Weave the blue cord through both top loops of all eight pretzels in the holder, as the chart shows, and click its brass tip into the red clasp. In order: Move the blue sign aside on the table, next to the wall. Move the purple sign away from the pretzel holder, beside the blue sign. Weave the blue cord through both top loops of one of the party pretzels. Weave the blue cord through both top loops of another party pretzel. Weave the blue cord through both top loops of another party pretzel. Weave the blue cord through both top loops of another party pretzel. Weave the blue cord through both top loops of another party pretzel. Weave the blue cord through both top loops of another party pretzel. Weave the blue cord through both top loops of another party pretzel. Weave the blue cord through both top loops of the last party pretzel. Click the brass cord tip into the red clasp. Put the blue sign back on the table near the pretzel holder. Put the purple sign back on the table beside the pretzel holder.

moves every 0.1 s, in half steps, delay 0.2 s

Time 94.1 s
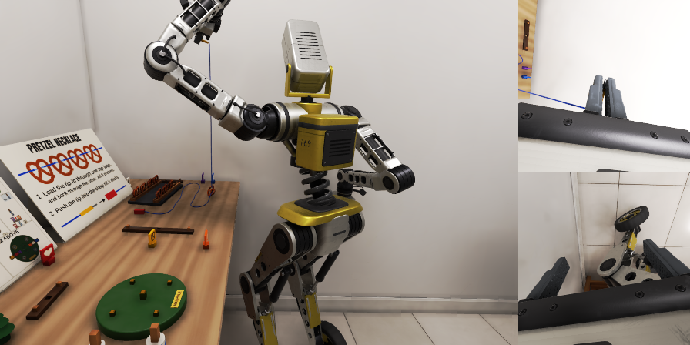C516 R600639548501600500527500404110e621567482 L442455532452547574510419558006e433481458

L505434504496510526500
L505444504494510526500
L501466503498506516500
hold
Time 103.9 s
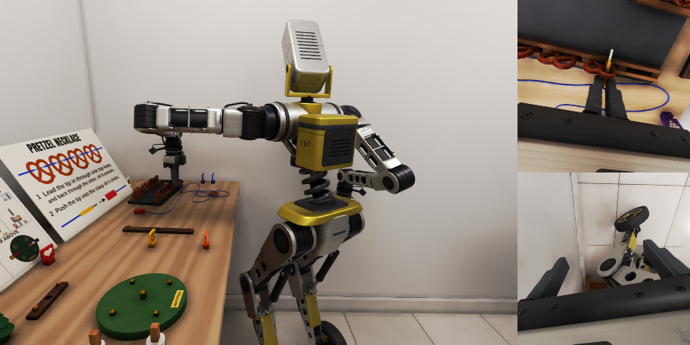C516 R600639548501600500527500404110e621567482 L415597535500600500511500599006e419522465

L500500500
hold
hold
L500496500
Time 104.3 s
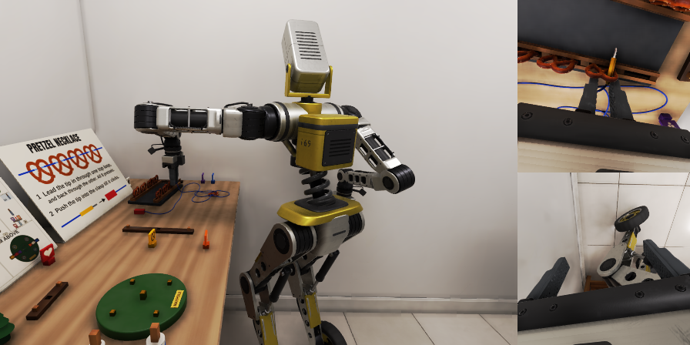C516 R600639548501600500527500404110e621567482 L414597535500600500511500599017e419522466

L502484501
L502468501
L498464499
L491468501500498500507
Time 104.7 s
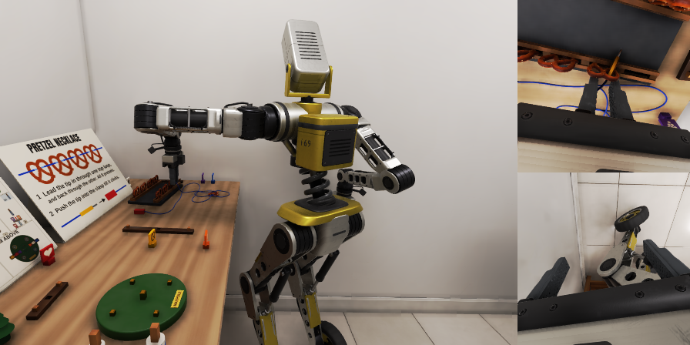C516 R600639548501600500527500404110e621567482 L415595535500600500511500599017e419522465

L473482504
L456494508500500500500
L460504508
L473512504
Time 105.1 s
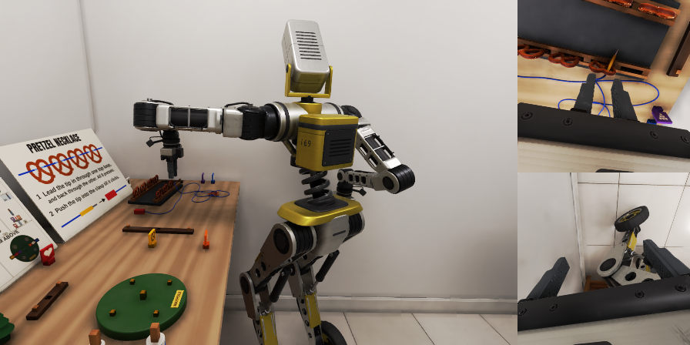C516 R600639548501600500527500404110e621567482 L412589535500600500510500600024e420520465

L487522501
L496528500
L500520500
hold
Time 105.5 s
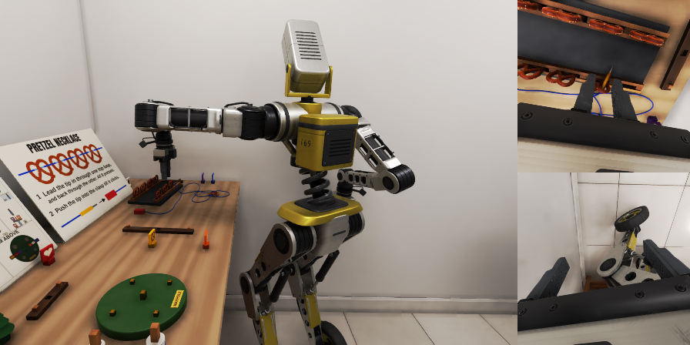C516 R600639548501600500527500404110e621567482 L406591536500600500510500599024e419521467

hold
hold
L500506511500500500493
L503516520
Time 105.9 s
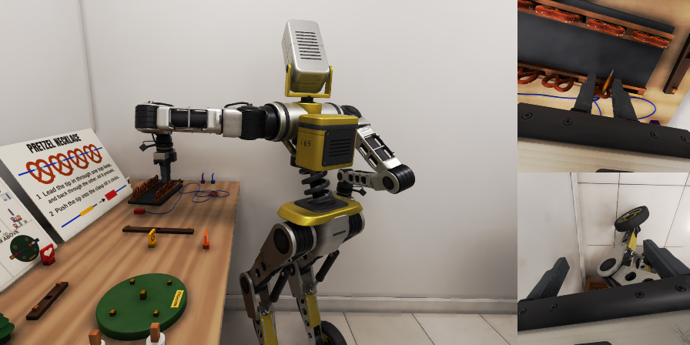C516 R600639548501600500527500404110e621567482 L406594536500600500510500599024e419522467

L502534516e498504523
L500548504
L500536500
L500516500500500500482
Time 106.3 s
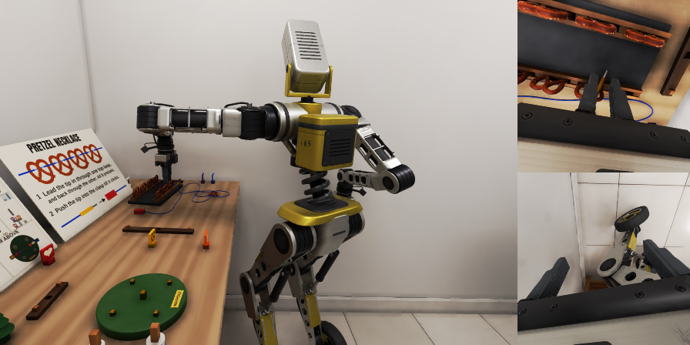C516 R600639548501600500527500404110e621567482 L406597539500600500510500599017e419523471

hold
hold
L500500500
hold
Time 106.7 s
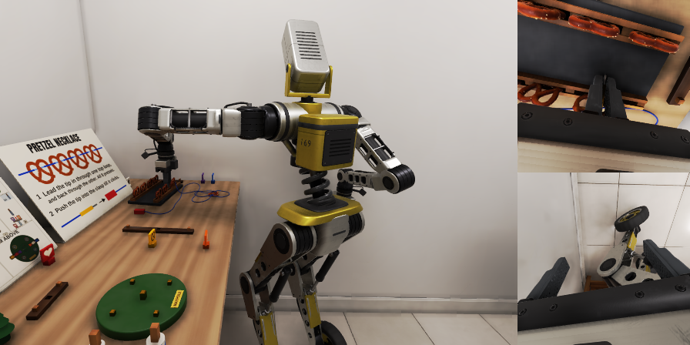C516 R600639548501600500527500404110e621567482 L406603539500600500510500599006e419524472

L494502500
L487502499
L480502501
L473502502502500507500
L464500499504500538500e499486491
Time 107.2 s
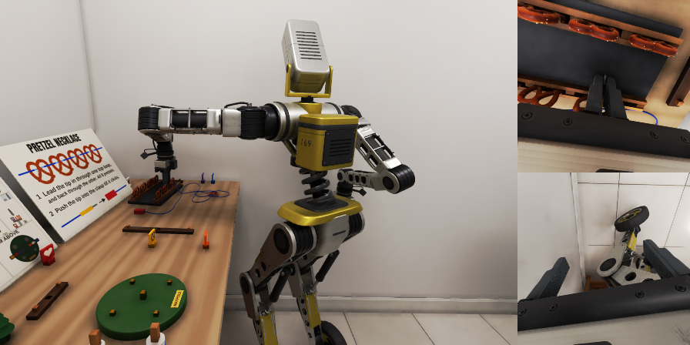C516 R600639548501600500527500404110e621567482 L405603539500600500510500599006e419525473

L457494494507500569500e497482481
L471492497507500559500e501488486
L489498502505500526512e500498500
hold
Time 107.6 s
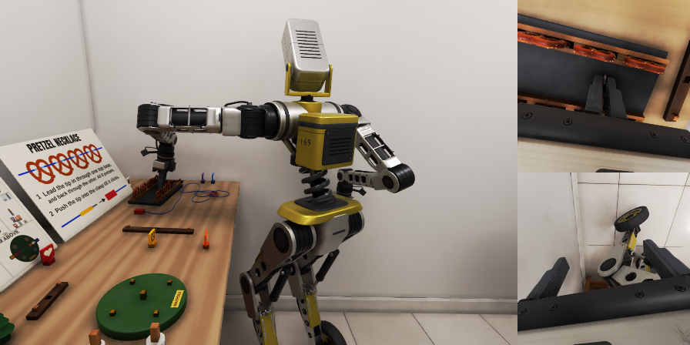C516 R600639548501600501527500404110e621566482 L397603538473596502510501599006e419522471

L500502500
L512502496497500481500
L527502496493500457500
L534502496494500448500
